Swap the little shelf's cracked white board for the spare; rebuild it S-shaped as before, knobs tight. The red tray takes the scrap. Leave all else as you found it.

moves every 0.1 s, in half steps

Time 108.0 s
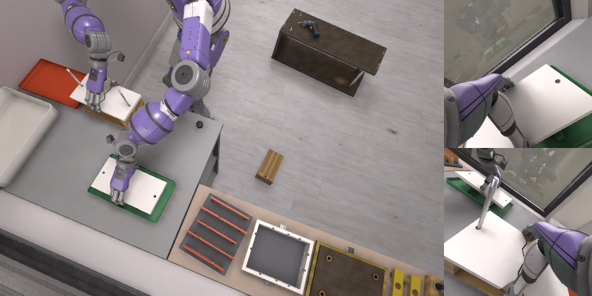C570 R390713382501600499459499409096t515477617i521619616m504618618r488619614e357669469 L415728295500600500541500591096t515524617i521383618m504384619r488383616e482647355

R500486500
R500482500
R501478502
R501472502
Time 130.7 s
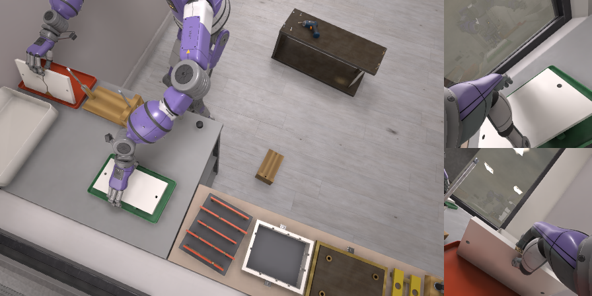C570 R316715413476577441476437427008t514536623i521558624m504559623r487559622e359672525 L416726295503600499541500591096t515535608i521371608m504372610r487371606e482647355

R504506505485500506500t509540476
R507516512478500509500
R505518517474502510500
R504518516478502509500
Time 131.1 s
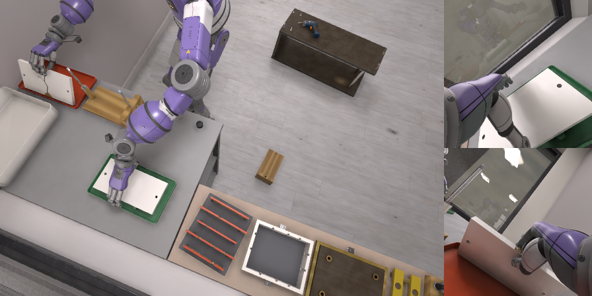C570 R317717415473567431480426436008t515536623i521558624m504559623r487558622e373686523 L416726295503600499541500591096t515535608i521371608m504372610r487371606e482647355

R503514512483502507500t506532484i498478489m500493497r500497499
Rt502512496i499492497m500498499r500499500
R501504502496500500500t500499500i500501500m500501500r500501500
Rr500502500
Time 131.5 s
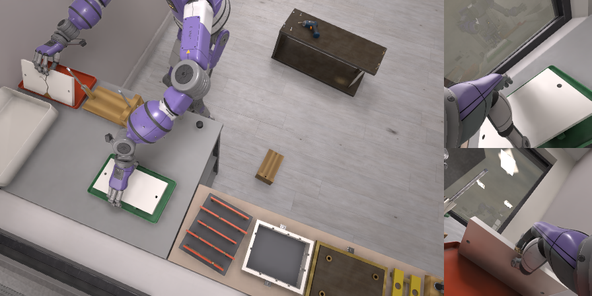C570 R317719416470561426481421442010t515534623i522559624m504559624r487559623e380692521 L416726295503600499541500591096t515535608i521371608m504372610r487371606e482647355

Rt500499499i500502500m500502500r500503500
Rt500499499i500502500m500503500r500503500
Rt500494500i500506501m500507501r500507500
Rt500488501i500513501m500513501r500513499
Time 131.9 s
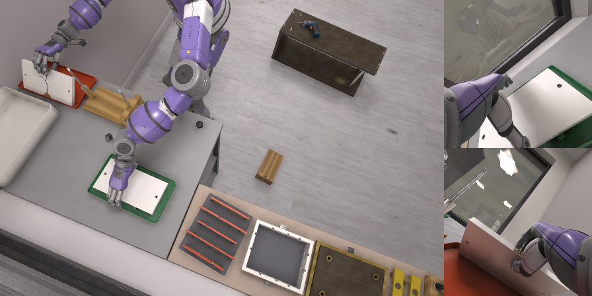C570 R317719416471561426481421442018t514530623i522562625m504563624r487563622e380692520 L416726295503600499541500591096t515535608i521371608m504372610r487371606e482647355

Rt501481501i499517501m500517502r501513499
Rt501476500i499519500m500519501r500517500
Rt501480499i499512500m500512501r500513500
Rt501487499m500506500
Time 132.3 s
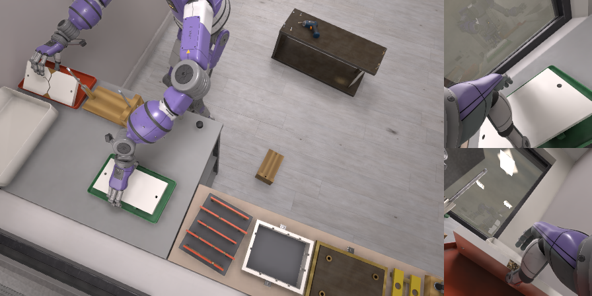C570 R317719416471561426481421442065t515503624i521582625m504583625r487581622e380692520 L416726295503600499541500591096t515535608i521371608m504372610r487371606e482647355

Rt500496499i500502500
Rt500501500
Rt500505501
R499500498504500499500t500507501
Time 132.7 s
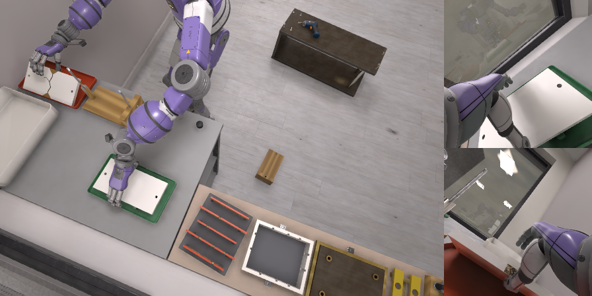C570 R317719416471561426481421442071t516498623i521584625m504584625r487585622e380692520 L416726295503600499541500591096t515535608i521371608m504372610r487371606e482647355

R498500494507500497500t499508501
R496500491512502493500t499509500
R496502489518502491500t499508500
R495502487521502488500t500508500
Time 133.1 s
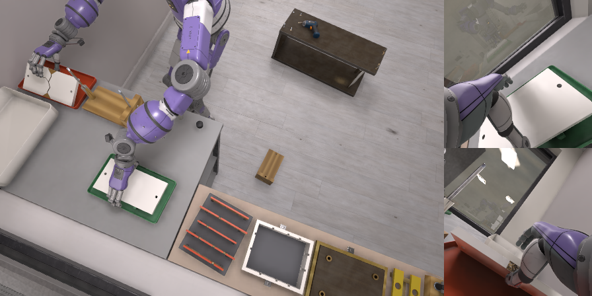C570 R316719415473568432477426436063t515506624i521584625m504584625r487585622e374688522 L416726295503600499541500591096t515535608i521371608m504372610r487371606e482647355

R493506488523502487500t500507500
R496514500520502490500
R501524513515500494500t500505501
R507528519511500496500
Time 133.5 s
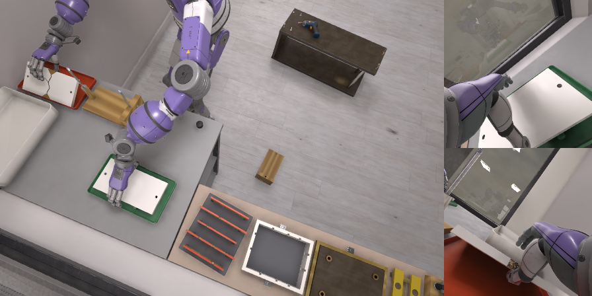C570 R316723415477578442472437427058t515511624i521584625m504584625r487585622e364678524 L416726295503600499541500591096t515535608i521371608m504372610r487371606e482647355

R507528517511500496500
R508526514513498495500t500501500
R504522511515498494500
R504522511515500494500t501500500
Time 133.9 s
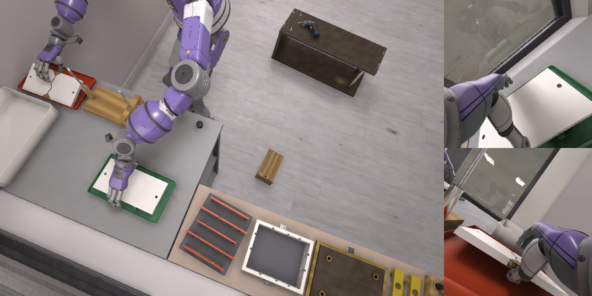C570 R318728418481584449470445422058t515511625i521584625m504584625r487585622e360673525 L416726295503600499541500591096t515535608i521371608m504372610r487371606e482647355

R504520511517500493500
R504518511519500493500t500499500
R504512509520500492500
R506512509520500492500
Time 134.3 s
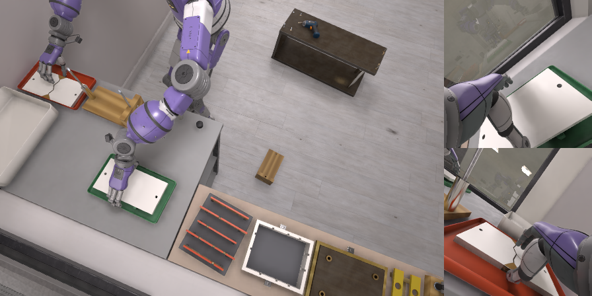C570 R319732420485590459467456416059t515510625i521584625m504584625r487585622e353664523 L416726295503600499541500591096t515535608i521371608m504372610r487371606e482647355

R504510511519500493500t500499500
R503510514517500493500
R503508514517500493500t500498500
R504506509
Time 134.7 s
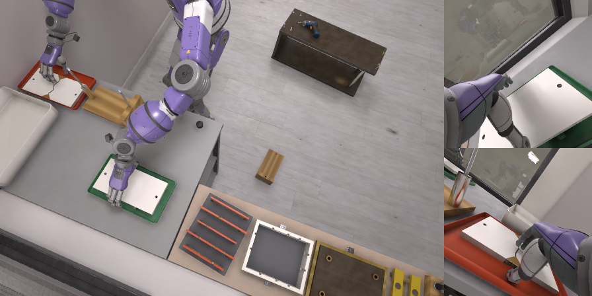C570 R319733422489594469466467412057t515512625i521584625m504584625r487585622e347654519 L416726295503600499541500591096t515535608i521371608m504372610r487371606e482647355

Rt499496500
hold
R500504500
Rt500496500
R500500500t500495500
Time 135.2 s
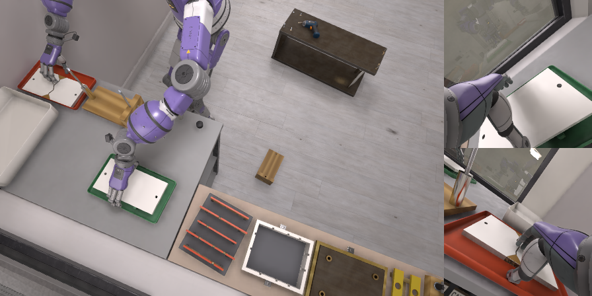C570 R319734423490595472465470411058t515511625i521584625m504584625r487585622e346653518 L416726295503600499541500591096t515535608i521371608m504372610r487371606e482647355

R502482499
R501460497
R506438498500498500500t500499500
R516426502501494497500t500502500
